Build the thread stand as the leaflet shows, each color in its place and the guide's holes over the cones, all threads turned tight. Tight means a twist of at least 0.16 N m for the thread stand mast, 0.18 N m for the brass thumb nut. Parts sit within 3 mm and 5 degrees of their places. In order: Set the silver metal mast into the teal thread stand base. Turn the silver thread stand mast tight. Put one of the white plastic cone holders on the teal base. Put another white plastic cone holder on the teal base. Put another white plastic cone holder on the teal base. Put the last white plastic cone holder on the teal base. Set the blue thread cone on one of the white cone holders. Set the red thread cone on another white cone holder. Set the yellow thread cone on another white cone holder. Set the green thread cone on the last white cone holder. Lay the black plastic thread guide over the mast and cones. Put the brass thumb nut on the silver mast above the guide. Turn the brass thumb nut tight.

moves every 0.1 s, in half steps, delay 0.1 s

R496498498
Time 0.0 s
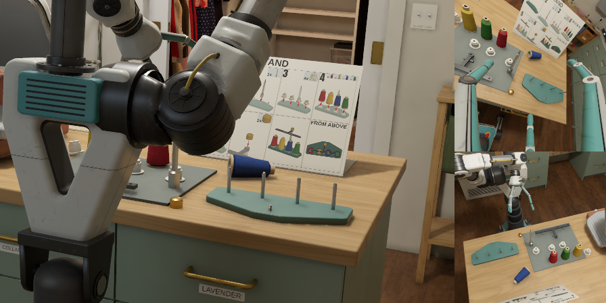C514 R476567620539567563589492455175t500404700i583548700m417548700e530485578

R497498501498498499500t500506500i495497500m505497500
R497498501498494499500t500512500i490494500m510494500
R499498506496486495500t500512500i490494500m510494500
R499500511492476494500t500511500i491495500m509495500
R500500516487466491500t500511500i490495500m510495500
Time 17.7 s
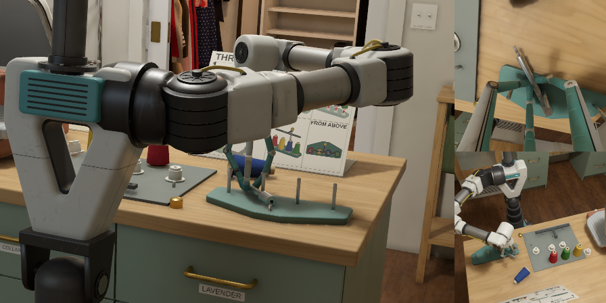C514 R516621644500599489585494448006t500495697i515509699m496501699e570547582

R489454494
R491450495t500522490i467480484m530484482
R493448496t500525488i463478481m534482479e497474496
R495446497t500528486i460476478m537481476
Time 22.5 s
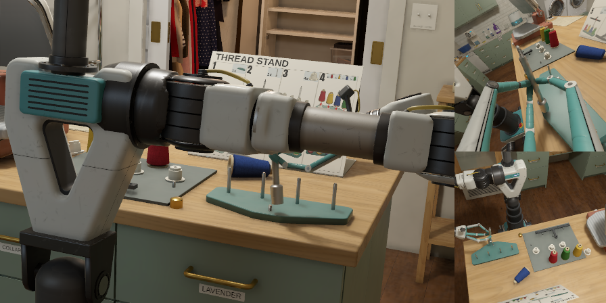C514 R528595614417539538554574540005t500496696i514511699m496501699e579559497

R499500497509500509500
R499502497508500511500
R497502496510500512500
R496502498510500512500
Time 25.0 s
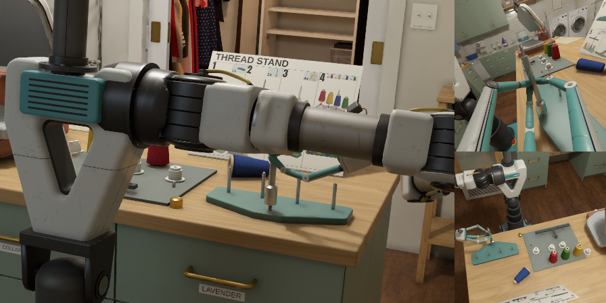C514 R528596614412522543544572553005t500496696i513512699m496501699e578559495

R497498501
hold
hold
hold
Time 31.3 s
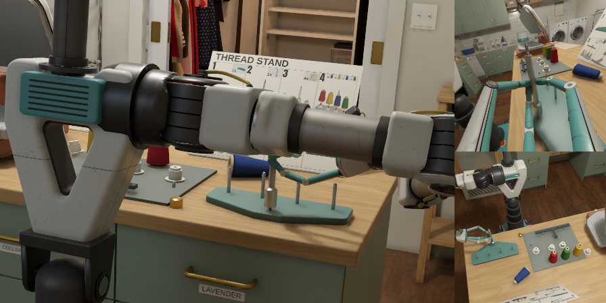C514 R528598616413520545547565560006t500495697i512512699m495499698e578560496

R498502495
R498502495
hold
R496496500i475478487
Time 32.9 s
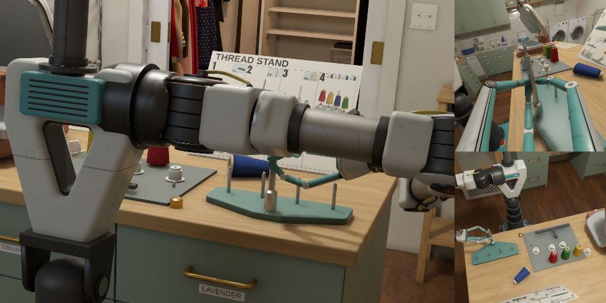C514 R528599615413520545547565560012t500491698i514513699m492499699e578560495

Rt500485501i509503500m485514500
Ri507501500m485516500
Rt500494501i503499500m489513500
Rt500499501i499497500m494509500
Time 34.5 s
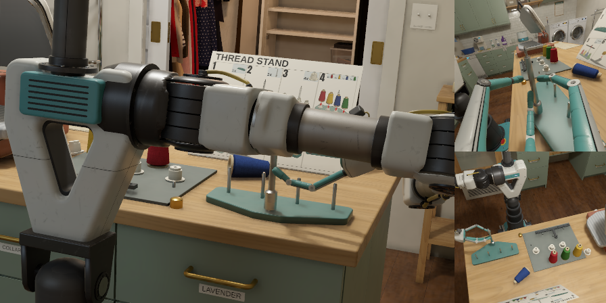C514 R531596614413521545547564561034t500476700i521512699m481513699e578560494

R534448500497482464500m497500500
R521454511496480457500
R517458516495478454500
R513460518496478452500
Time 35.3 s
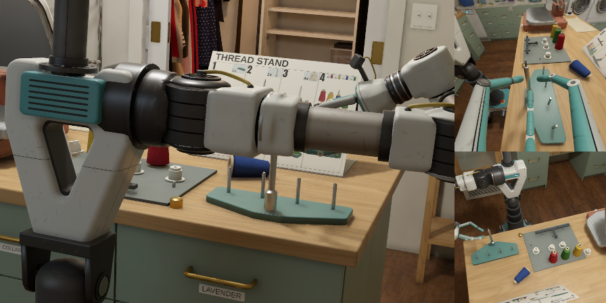C514 R540585615422557527557545569035t500476700i521512699m480512699e582559508

R492462511496478452500
R487462511496480452500
R482462508496480452500
R476462507498480453500
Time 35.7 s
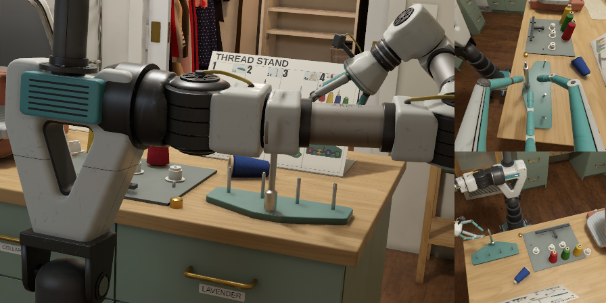C514 R540581616436575517557532575035t500476700i521512699m480512699e584557520

R470464505498478453500e503464572
R464464503497478455500e498460572
R461464502495478454500e495456572
R456466501496478452500e490450574
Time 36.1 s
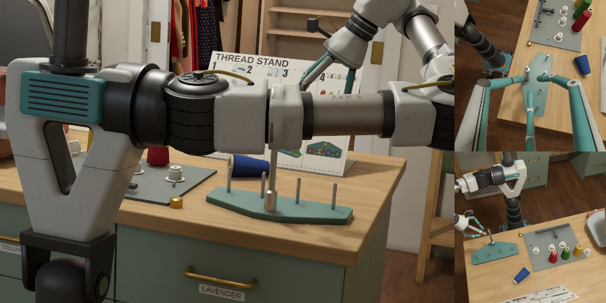C514 R538576617454588510555520581035t500476700i521512699m480512699e585551532

R454466501496478452500e487450575
R453466500496478452500
R452468497497480455500
R454472496498480458500e475442564
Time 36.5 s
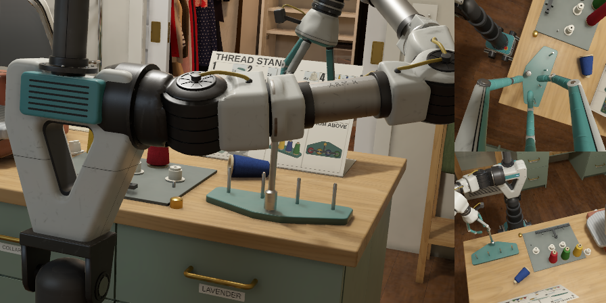C514 R533572617477597503549509587035t500476700i521512699m480512699e583543544

R461482497497482462500e477444547
R471500498498488474500e484456521
R481514497500492484500e494478503
hold
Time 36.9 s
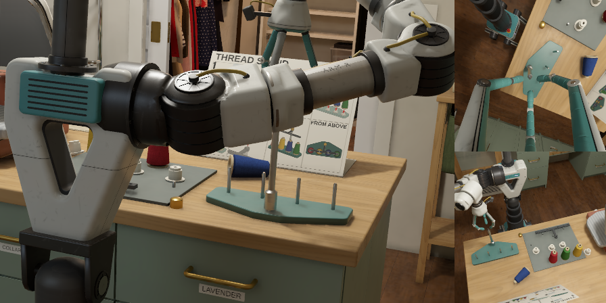C514 R528569617497600500541501591035t500476700i521512699m480512699e579534553

hold
R496502498
hold
hold
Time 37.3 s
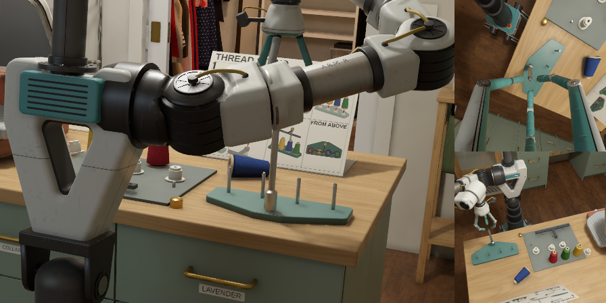C514 R528572617500600500539499592035t500476700i521512699m480512699e579533553

R496510498t500504500i497498500m503498500
R496522498t500505500i496498500m504497500
R496546498t500504500i496498500
R498564499t500505498i493496498m506496498
R498578499t500501500i499499500m501500500
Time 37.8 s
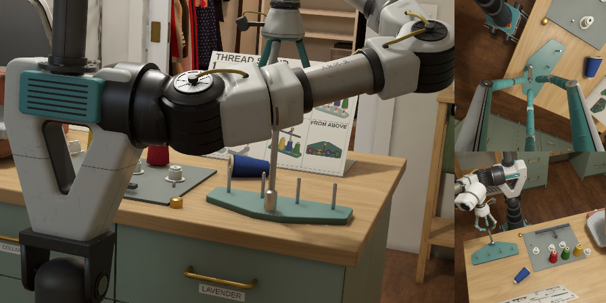C514 R528575617500600500539500592026t500481699i517510699m483510699e580535553

R498582499
R496584498t500498501m498501501e511534479
R496582498e509528480
R496570498
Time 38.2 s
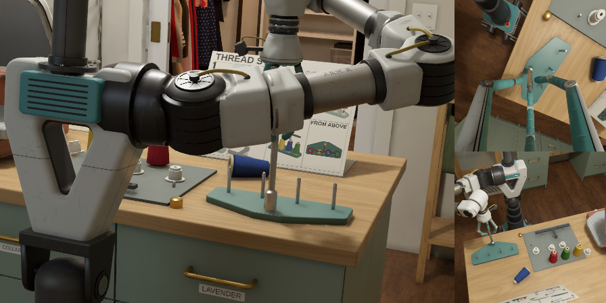C514 R528587617500600500539500592023t500482699i516509699m485509699e581540551

R496554498
R496532498
hold
hold
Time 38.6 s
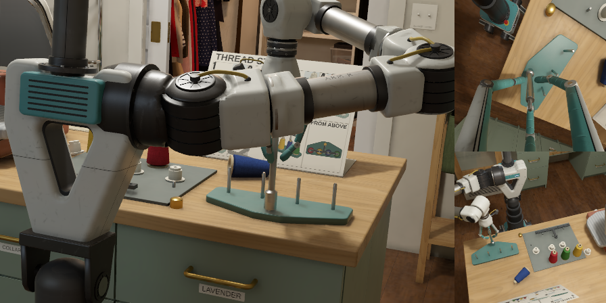C514 R528597617500600500539500592024t500481699i516509699m484509699e582543550

hold
hold
R496498498500488500500t500503500i498499500m502499500
R496496498498472499500t500504499i496498499m504498499
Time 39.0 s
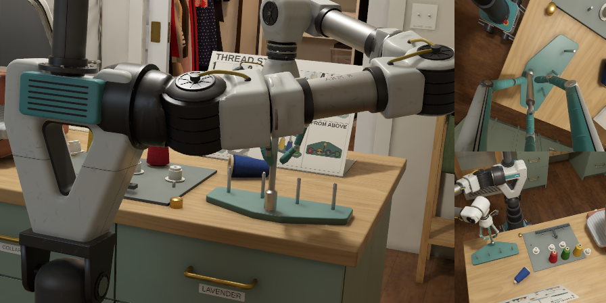C514 R528598617500600500539500592023t500482699i516509699m484509699e582543549

R498496499498456499500t500502500i499500500m501499500
R498496499500442500500t500503499i497499499m503498499
R497498501500424500500t500499501i501501501m499500501
R496498498500408500500t500501501i499500501m501500501
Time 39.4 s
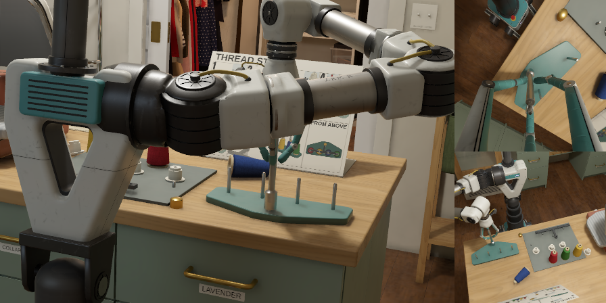C514 R528598617500600500517500599016t500486699i513507699m488507699e582544550

R496498498500408500500t500503501i497498501m503499501e500506496
R496498498500418500500t500506500m504498500
R498496499500446500500t500506500i495497500m505497500
R496496498500470500500t500502499i498499499m502499499
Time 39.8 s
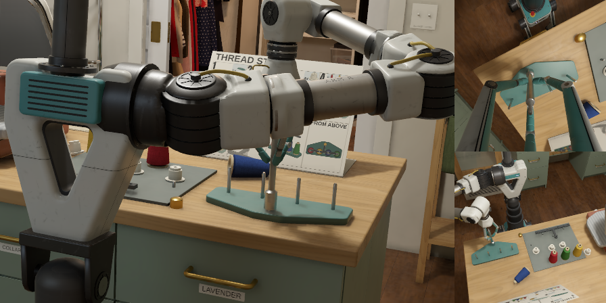C514 R528598616500600500471500596012t500488700i511507700m489506700e582545550

Rt500506497i493496497m507496497
R497498501500502500500t500510496i488492495m513493495
R496496498500526500500t500512496i486491494m515492494
R496496498500556500500
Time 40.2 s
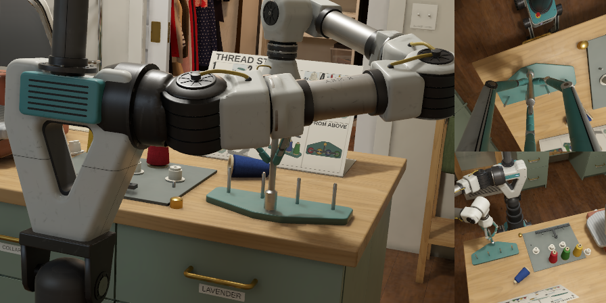C514 R528598616500600500464500593009t500489699i510506700m490505699e582545550

R496496498500594500500m514493494
R496496500501622498500e500492491
R496496500501642498500i485493494m513491494
R496496500500650500500
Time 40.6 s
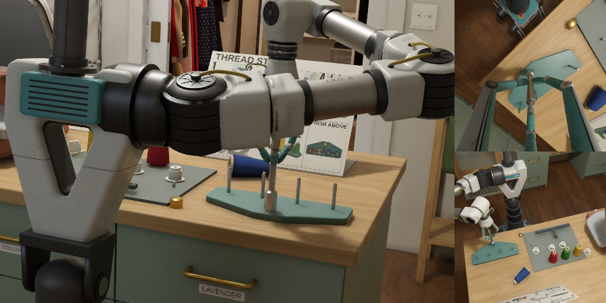C514 R528598616500600500511500599009t500490699i511505700m492507699e582545550

R496496500500654500500e502490488
R498496499500654500500i484494494
R498496499500654500500
R498498499501654498500
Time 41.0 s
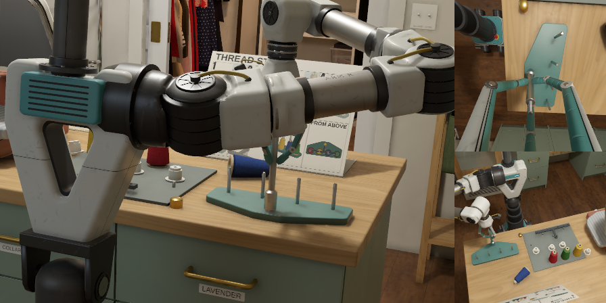C514 R528598616500600500580500560009t500490699i510505700m491506699e582543549

R498498499501656498500i484495494m512490495e501494489
R498496499501656498500
R498496499500656500500
R498498499500656500500e502494488
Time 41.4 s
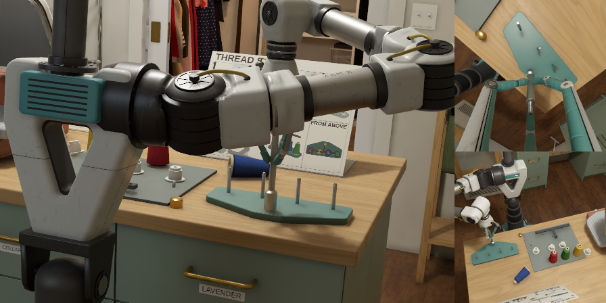C514 R528598616500600500598500482009t500490699i510505700m491506699e582541549

R498498499500654500500
R498496499501654498500
R496498498501654498500e502492488
R498498499501656498500
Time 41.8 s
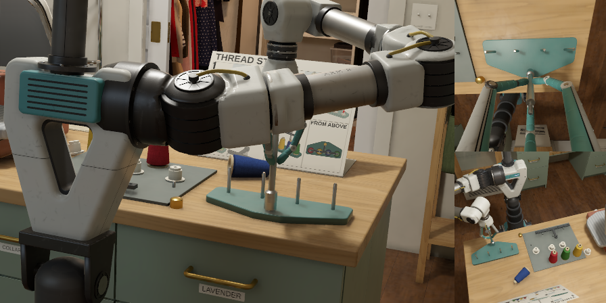C514 R528598617500600500554500416009t500490699i510505699m491506700e582540548

R496496498500656500500
R496498498500656500500e501494489
R498498499500654500500
R496496498500654500500i484495494m512489494
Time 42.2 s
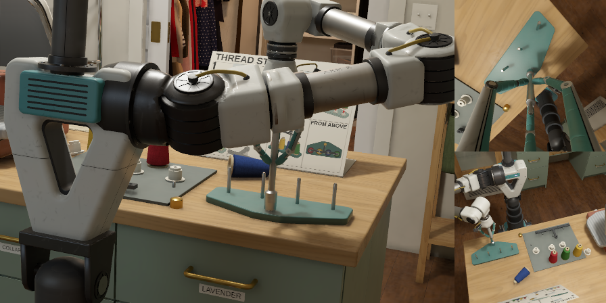C514 R528598617500600500474500403009t500490699i510506699m491506700e582539548

R496496498500654500500e498488490
R496498498500656500500
R496498498500656500500
R496498498500656500500
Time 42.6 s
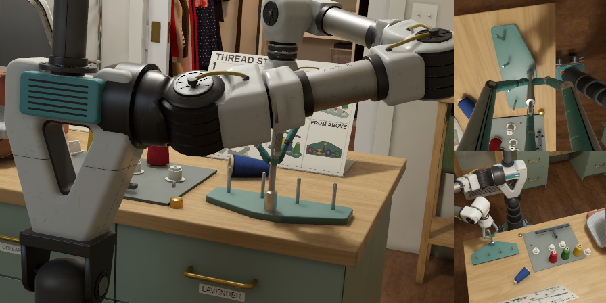C514 R528598617500600500412500453009t500490699i509506699m491506700e581537547

R496496498500654500500e501494489
R496496498500652500500
R496498498500636500500
R496496498500614500500t500508497i488496495m510492495e498490492
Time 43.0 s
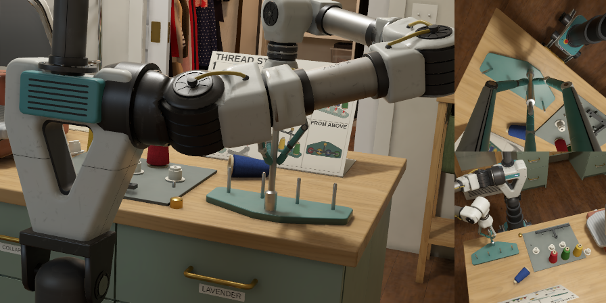C514 R528598616500600500405500533009t500490699i509506699m490506700e581535546

R496496498500576500500t500503499i496498499m503498499
Rt500499500i501500500m499500500
R496494500500518500500t500499500i501501500m499500500
Rt500498500i501501500m499500500
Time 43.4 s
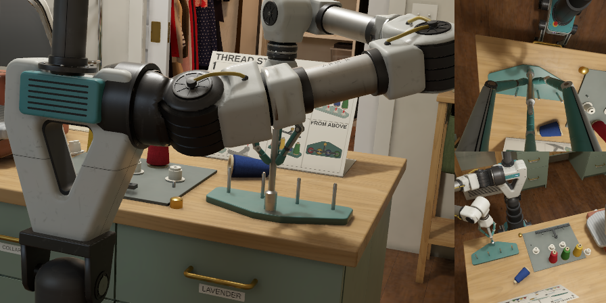C514 R528598616500600500426500568012t500488700i511506700m489507700e581534546

Rt500498500i502502500m498501500
Rt500497500i503502500m497501500
R498498499i502501500
hold
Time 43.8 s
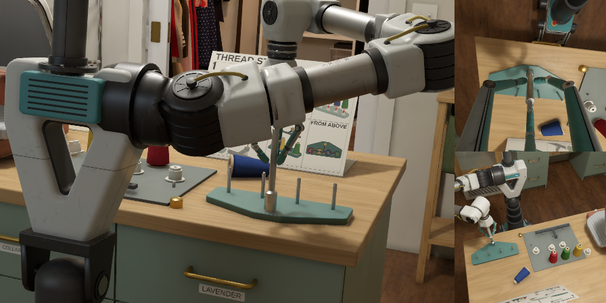C514 R528598617500600500428500569018t500485700i513508700m487508700e581533546

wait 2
R496498498500472500500
R496498498500442500500
R496498498500404500500
R496498498501376498500
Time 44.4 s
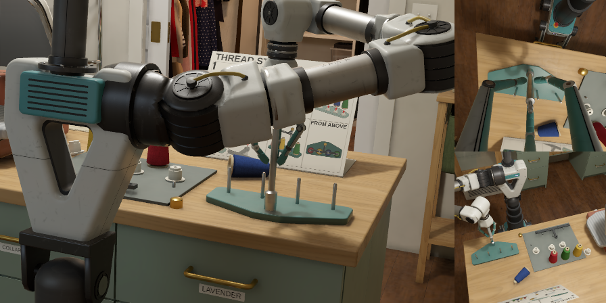C514 R528598617500600500421500561019t500484700i514508700m486508700e581534546

R498498499501360498500e504514497
R498500499501350498500
R498498499500348500500
R496498498500346500500e505514496
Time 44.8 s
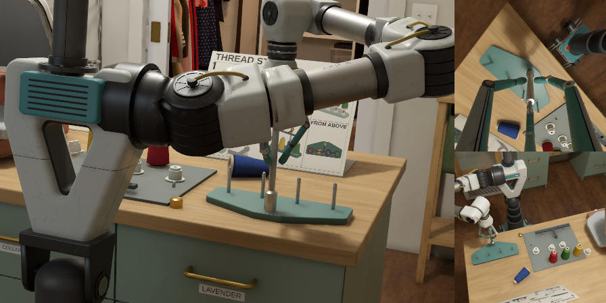C514 R528598617500600500400500497019t500484700i514508700m486508700e581536547

R496498498500346500500
R496498498500346500500
R496498498501346498500e504514497
R498498499500346500500
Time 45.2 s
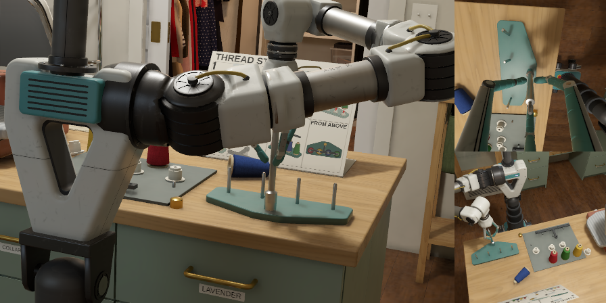C514 R528598617500600500434500425019t500484700i514508700m486508700e581537547

R498498499500346500500
R496498498500346500500e502510496
R496498498500348500500
R496498498501348498500
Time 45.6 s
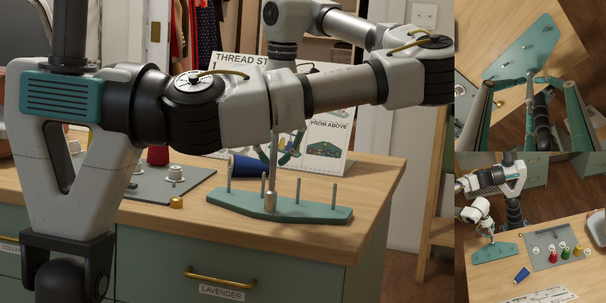C514 R528598617500600500510500401019t500484700i514508700m486508700e582539548

R496496498500346500500
R496498498500346500500e504514497
R498498499500346500500
R497498501500346500500
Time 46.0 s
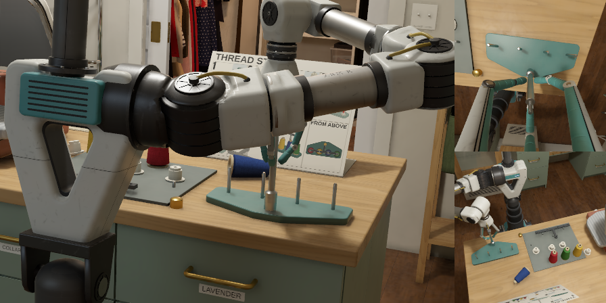C514 R528598616500600500580500439019t500484700i514508700m486508700e582541549

R498498499500346500500e502510496
R498498499500346500500
R496498498500346500500
R496496498500346500500e504508493
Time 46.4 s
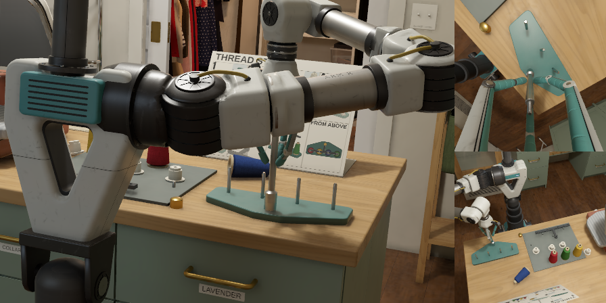C514 R528598617500600500599500517019t500484700i514508700m486508700e582542549

R496498498500346500500
R496498498500346500500
R496498498500346500500
R498498499500350500500t500503500i497498500m504498500
